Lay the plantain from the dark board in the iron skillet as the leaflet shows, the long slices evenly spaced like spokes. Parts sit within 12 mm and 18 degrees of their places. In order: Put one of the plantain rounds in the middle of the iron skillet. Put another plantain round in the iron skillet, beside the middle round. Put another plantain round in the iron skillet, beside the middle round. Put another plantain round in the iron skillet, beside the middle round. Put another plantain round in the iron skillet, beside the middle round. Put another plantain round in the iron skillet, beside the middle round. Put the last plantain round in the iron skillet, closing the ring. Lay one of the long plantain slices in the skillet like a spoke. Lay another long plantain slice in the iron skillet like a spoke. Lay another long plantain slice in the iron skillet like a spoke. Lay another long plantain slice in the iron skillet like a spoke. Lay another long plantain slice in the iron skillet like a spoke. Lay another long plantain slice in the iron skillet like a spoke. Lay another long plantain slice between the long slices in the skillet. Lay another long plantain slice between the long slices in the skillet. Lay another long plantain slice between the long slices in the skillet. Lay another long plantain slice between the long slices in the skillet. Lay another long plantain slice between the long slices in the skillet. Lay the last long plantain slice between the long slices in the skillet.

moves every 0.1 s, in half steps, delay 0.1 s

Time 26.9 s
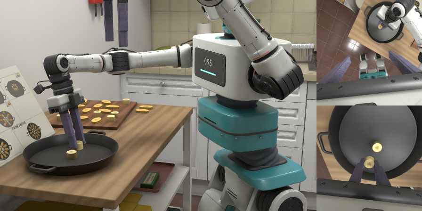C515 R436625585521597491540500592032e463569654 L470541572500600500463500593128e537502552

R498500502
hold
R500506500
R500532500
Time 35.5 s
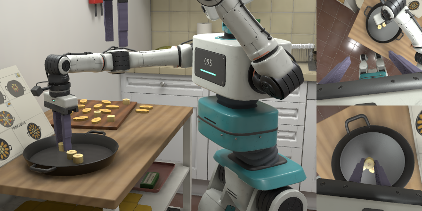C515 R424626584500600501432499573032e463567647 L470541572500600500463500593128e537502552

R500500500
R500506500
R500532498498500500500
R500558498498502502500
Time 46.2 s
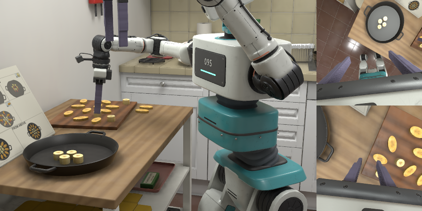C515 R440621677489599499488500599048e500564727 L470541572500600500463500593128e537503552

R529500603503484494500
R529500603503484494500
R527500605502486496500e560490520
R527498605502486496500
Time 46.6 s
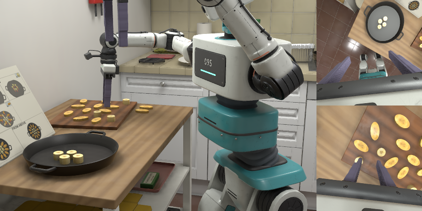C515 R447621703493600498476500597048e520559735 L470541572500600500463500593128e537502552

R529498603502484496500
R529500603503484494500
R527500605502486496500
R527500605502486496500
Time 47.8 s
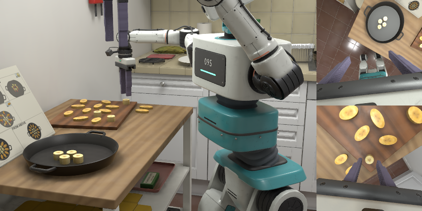C515 R462624757500600499452500588048e534557737 L470541572500600500463500593128e537502552

hold
R500504500
R500528500
R500552500
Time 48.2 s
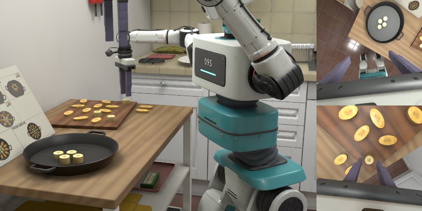C515 R462627757500600500452500588048e534557737 L470541572500600500463500593128e537502552

R498548500502500500500
R498530500
R500512500
hold
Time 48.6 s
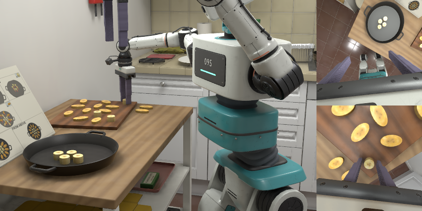C515 R461634757500600501452499588048e533557737 L470541572500600500463500593128e537502552

hold
R500500500500500500481
hold
hold
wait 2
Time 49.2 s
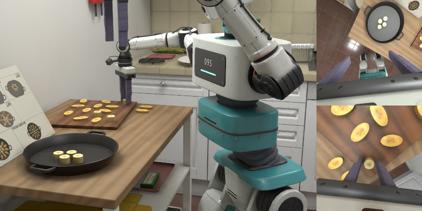C515 R461634757500600501452499588040e533557737 L470541572500600500463500593128e537502552

hold
hold
R500500500500500500496
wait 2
R500470498
R499444490
R496440459
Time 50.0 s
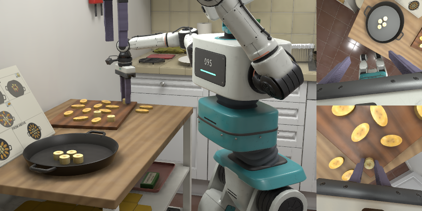C515 R461632757500600501452499588032e534557737 L470541572500600500463500593128e537502552

R491450425
R489468405498498498500
R486486394e490506499
R484496390498496500500e480510500 Le500498500
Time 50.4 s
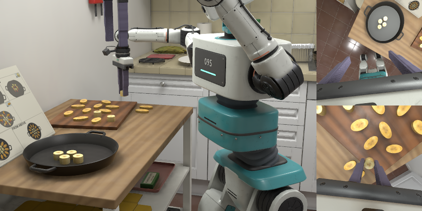C515 R459621743500600501451499587032e534556737 L470541572500600500463500593128e537502552

R484500390e470508497
R486502390498498500500e466510497
R486502390498498500500e456512494
R484500390498496500500
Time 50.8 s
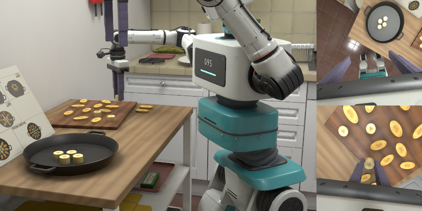C515 R456621715500600501449499586032e526558736 L470541572500600500463500593128e537502552

R484502390
R484502390498498500500
R484500390498496500500
R484500390
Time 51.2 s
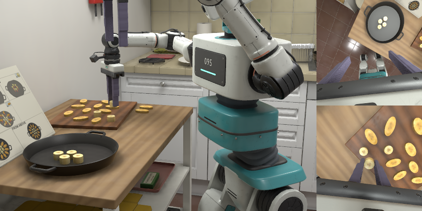C515 R452621691500600501448499585032e512561732 L470541572500600500463500593128e537502552

R486500390498498500500
R486500392498498500500
R484500392498496500500
R484502390
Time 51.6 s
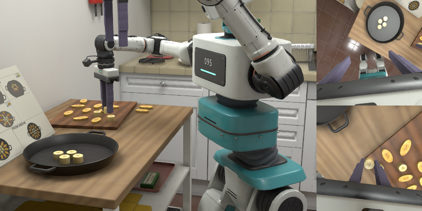C515 R449621670500600500446500584032e498564726 L470541572500600500463500593128e537502552

R484502390500498500500
R484500392500498500500e428506427
R484500392498496502500e437504424
R484500390498496502500e441508416
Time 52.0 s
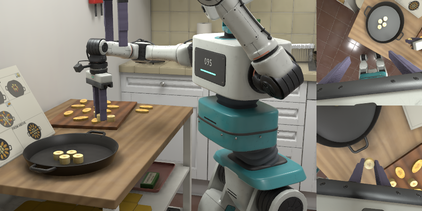C515 R446621646501600500445500583032e481568710 L470541572500600500463500593128e537502552

R486502390e446510409
R486500390500498500500e454502409
R486500392498496502500
R484502392
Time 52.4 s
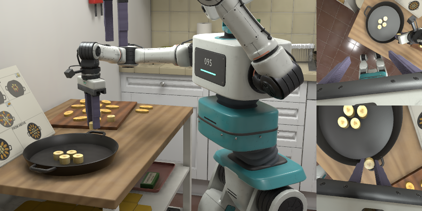C515 R442621619501600500442500582032e466569685 L470541572500600500463500593128e537502552

R485508396500498502500
R488520417500498502500
R491526443
R495518471
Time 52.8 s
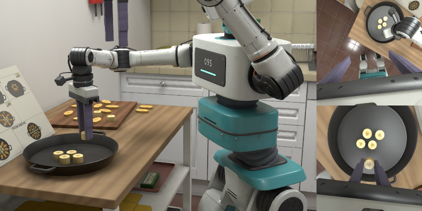C515 R439623600500600501441500581032e463570669 L470541572500600500463500593128e537502552

hold
R500502500
hold
R500506502
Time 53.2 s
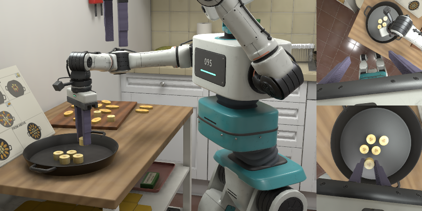C515 R439626596500600500441500581032e463571666 L470541572500600500463500593128e537502552

R500532502
R500558500500498498500
R498554500
R500534500500500500510
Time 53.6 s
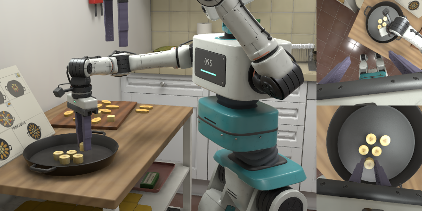C515 R439634596501600500440501580032e463575666 L470541572500600500463500593128e537502552

R500514500500500502506
hold
R500500500500500500500
hold
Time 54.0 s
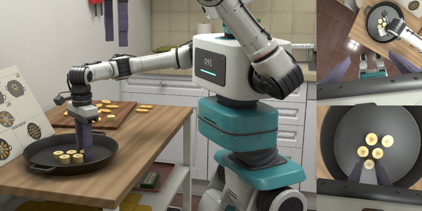C515 R439637596500600500440500580038e464576667 L470541572500600500463500593128e537502552

hold
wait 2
R500470502
R499440508500498500510e497468510
R499432536500492500500
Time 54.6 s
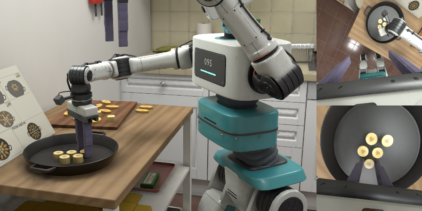C515 R439635596500600500440500580038e463575667 L470541572500600500463500593128e537502552

R498440568500488500500
R496460592500484500500
R497480602500482498500
R496494606500482498500
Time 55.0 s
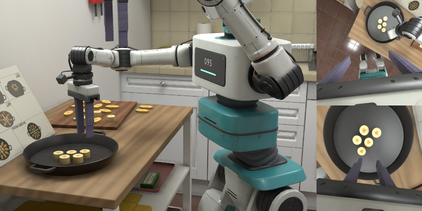C515 R438622612500600499432500574048e466569684 L470541572500600500463500593128e537502552

R494498606502482500500
R496500606502482500500
R496500608502482498500e543488578
R496500608502482498500
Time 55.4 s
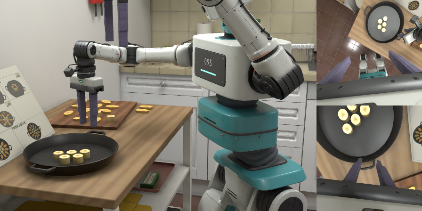C515 R437621633500600499424500565048e472569698 L470541572500600500463500593128e537502552

R496498606500482500500
R496500606500482500500
R496500606502482500500
R496498606502482500500
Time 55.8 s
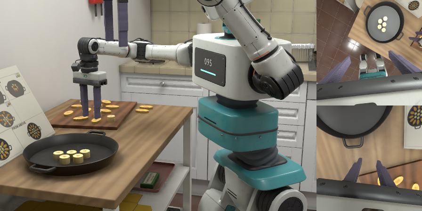C515 R436621657500600499416500554048e484567714 L470541572500600500463500593128e537502552

R494498608500482498500
R494500608500482500500
R496500606502482500500
R496502606502482500500
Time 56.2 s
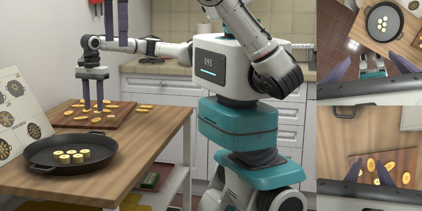C515 R435621680500600499409501541048e496565724 L470541572500600500463500593128e537502552

R497504602502484500500
R496514584500486500500
R497522558500490500500
R499516530
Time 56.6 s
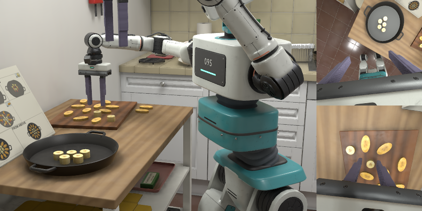C515 R435623703501600499404501529048e505563729 L470541572500600500463500593128e537502552

R499506510
hold
hold
R500530500502500500500
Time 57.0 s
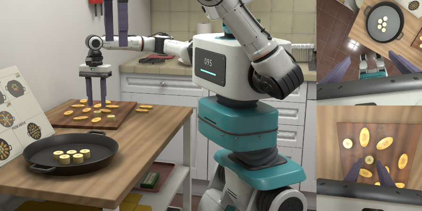C515 R434624706500600499404501528048e505563730 L470541572500600500463500593128e537502552

R500556500
R500548500
R500528500
R500512500500500502500
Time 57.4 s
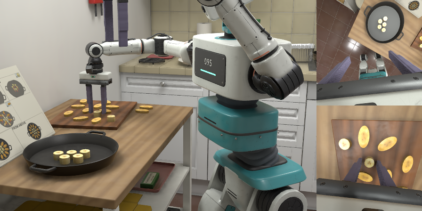C515 R434633706501600500404500528048e505564730 L470541572500600500463500593128e537502552

hold
hold
R500500500500500500481
hold
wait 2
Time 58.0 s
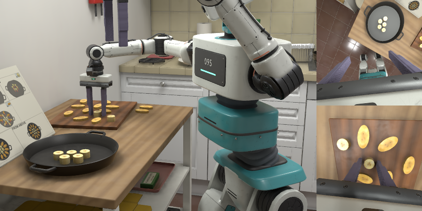C515 R434634706500600500404500528048e506564730 L470541572500600500463500593128e537502552

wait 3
R500500500500500500496
hold
hold
R500474498
R499448492
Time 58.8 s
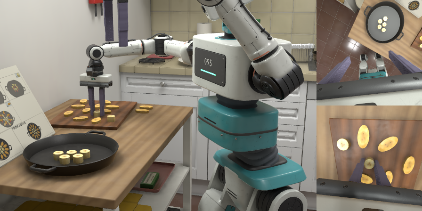C515 R434634706500600500404500528032e506564730 L470541572500600500463500593128e537502552

R495440465500496500500
R492448435500490500500
R488466415502486498500
R487484404500486498500e447506469
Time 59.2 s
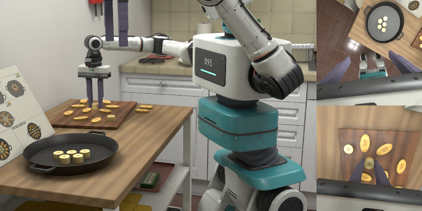C515 R433622696499600500403499523032e499565726 L470541572500600500463500593128e537502552

R487496398500486500500e447504465
R487500398500486500500
R487502398498486500500
R487500398498486500500
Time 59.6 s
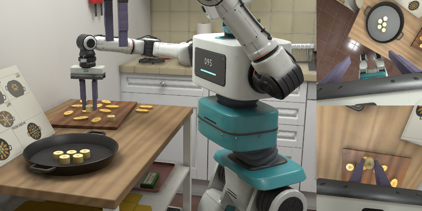C515 R430621674500600501401500512032e487566717 L470541572500600500463500593128e537502552

R489500399500486500500
R487500398500486502500
R487502398498486502500
R487502398498486500500e454498432
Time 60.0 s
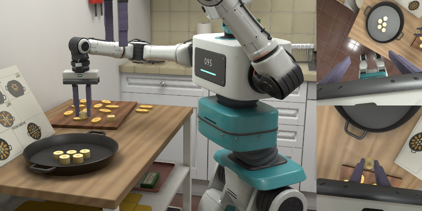C515 R427621651500600501400500502032e476568704 L470541572500600500463500593128e537502552

R487500398500486500500
R487500398500486502500
R489502399498486502500
R489502401498486500500
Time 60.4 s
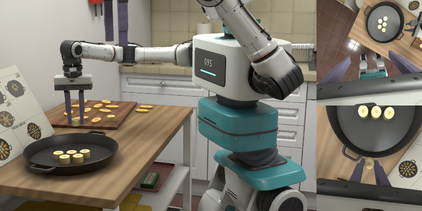C515 R425621629500600501400500491032e467568686 L470541572500600500463500593128e537503552

R487504400500486500500
R487508404500486502500
R491518425500490502500
R493526449498494502500
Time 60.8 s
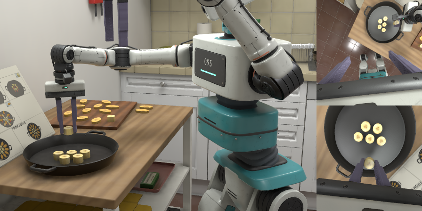C515 R422622610501600501402501481032e463568671 L470541572500600500463500593128e537503552

R496520474498496502500
hold
hold
hold
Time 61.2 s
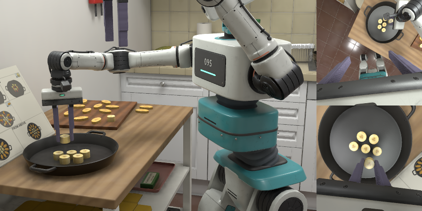C515 R422626603500600500402500478032e463569665 L470541572500600500463500593128e537503552

R500532500
R500560500500500498500e502522500
R500556500e502516500
R498532498498500500510e502512502
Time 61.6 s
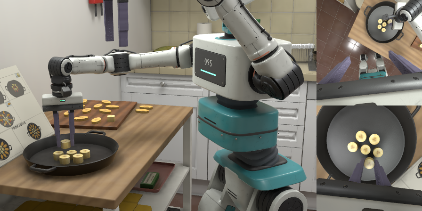C515 R422632603500600501402500478032e463572665 L470541572500600500463500593128e537503552

R500514500498500500506
R500504502500500500500
hold
hold
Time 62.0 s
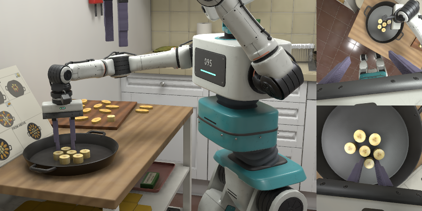C515 R421637603501600500402501478038e463574665 L470541572500600500463500593128e537503552

hold
R500472500
R503444506500500500510
R511434531500502500500
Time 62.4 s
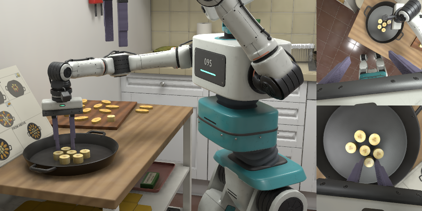C515 R422631603500600500402500478038e463571665 L470541572500600500463500593128e537503552

R519440560500504500500
R527460583
R530478593500504500500
R533492597
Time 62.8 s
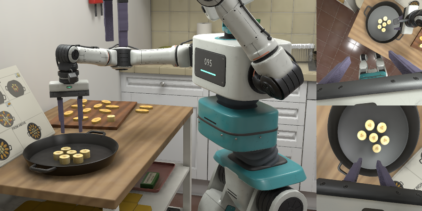C515 R426622617499600500402499480048e464569677 L470541572500600500463500593128e537503552

R533498597500504498500
R533502599e540494586
R533500599502504498500e548490587
R533500597
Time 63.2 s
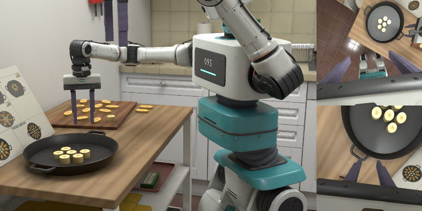C515 R433621638499600500401499483048e472569698 L470541572500600500463500593128e537502552

R531500597500502498500
R531500597500504498500
R533500597
R533498597502504498500
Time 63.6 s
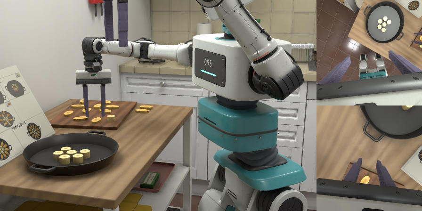C515 R441621663499600500401499486048e490566719 L470541572500600500463500593128e537503552

R531500597
R531502595500504498500
R530504593
R525514575500502500500
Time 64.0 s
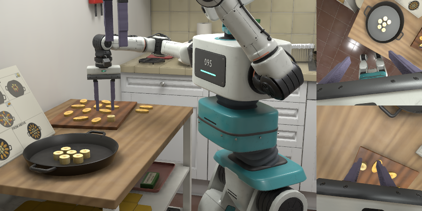C515 R448621684500600500401500488048e507563730 L470541572500600500463500593128e537503552

R517522552
R510516527
hold
hold
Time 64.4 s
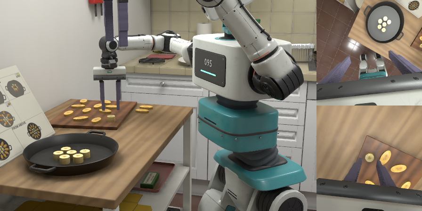C515 R451624691500600499401500489048e513561733 L470541572500600500463500593128e537503552

hold
R498530500
R496556500502502498500
R498550500
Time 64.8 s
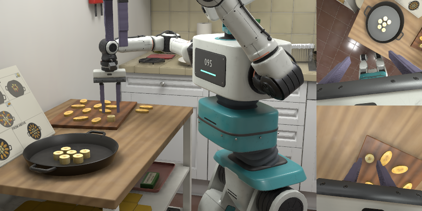C515 R450630691500600500401500489048e512562733 L470541572500600500463500593128e537503552

R500528500500500500500
R500512502
hold
R500500500
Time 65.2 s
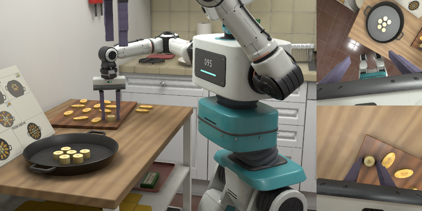C515 R450634691501600501401501489048e512562733 L470541572500600500463500593128e537503552

R500500498500500500481
hold
R500500500
hold
hold
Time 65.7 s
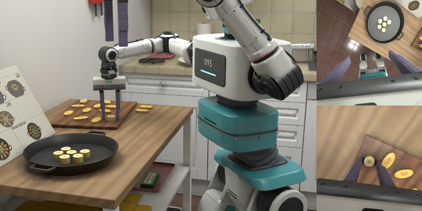C515 R450634691500600501401501489032e512562733 L470541572500600500463500593128e537503552

hold
hold
R500500500500500500496
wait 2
R500472498
R499446490500502500500
R494440461500506500500
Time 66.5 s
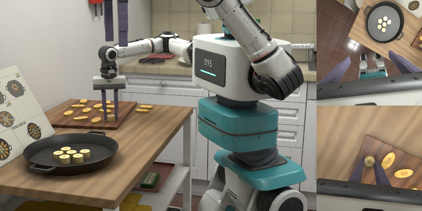C515 R450632691500600500401500489032e512562733 L470541572500600500463500593128e537503552

R486448428500512500500
R480468408500514500500
R477486399500516500500e420514456
R477496396500516500500e421512447
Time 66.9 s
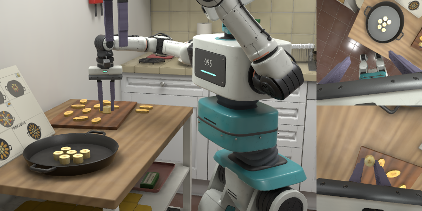C515 R448621677500600500400500497032e502564728 L470541572500600500463500593128e537503552

R477500396500516500500e423512441
R479502396498516500500
R477500396498516502500
R478500394498518502500
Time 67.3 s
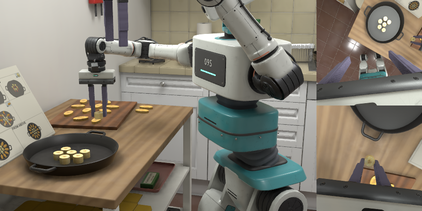C515 R443621654501600501400501510032e485567714 L470541572500600500463500593128e537503552

R480502394500518502500
R479502396500516502500
R477502396498516502500
R477504397498516500500
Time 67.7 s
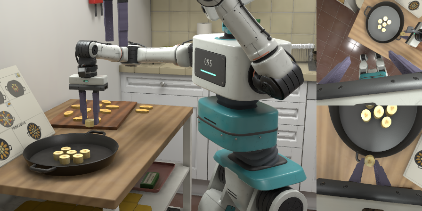C515 R437621628500600501403500524032e469570691 L470541572500600500463500593128e537503552

R479508402500514500500e470498411
R483518420500512502500e481502428
R489526445498508504500e490508455
R494522473498504502500
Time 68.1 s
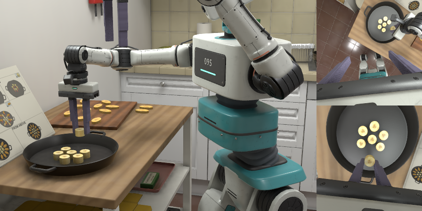C515 R434623610501600501406500534032e464570676 L470541572500600500463500593128e537502552

hold
hold
hold
hold
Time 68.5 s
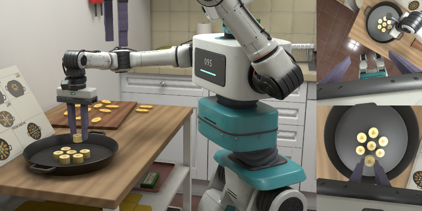C515 R433626606500600500406500535032e464571674 L470541572500600500463500593128e537503552

R500532500
R500562500
R498556500
R498532500500500500510
